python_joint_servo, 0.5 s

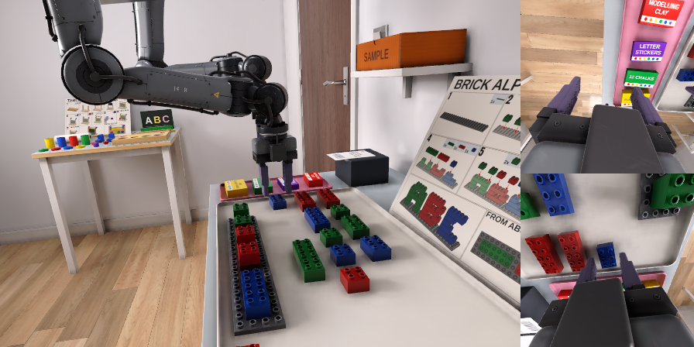R joints -7 -3 -29 88 40 -82 68, 345 -90 808, 0 0 -100, -98 -19 0, 44. L joints -15 6 -21 110 3 -94 19, 320 140 881, 0 0 -100, 0 -100 0, 94. Torso joints 586. Base. Camera 323 -821 1062, -2 96 -28, 100 0 -7
right.servo_j([-0.114, -0.047, -0.508, 1.538, 0.693, -1.428, 1.191])
right.gripper.move(0.044)
left.servo_j([-0.259, 0.106, -0.366, 1.923, 0.052, -1.643, 0.329])
left.gripper.move(0.094)
torso.move(0.586)
base.move(0.000, 0.000, 0.000)

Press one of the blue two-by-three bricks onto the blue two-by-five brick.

right.servo_j([-0.120, -0.101, -0.436, 1.451, 0.640, -1.340, 1.176])
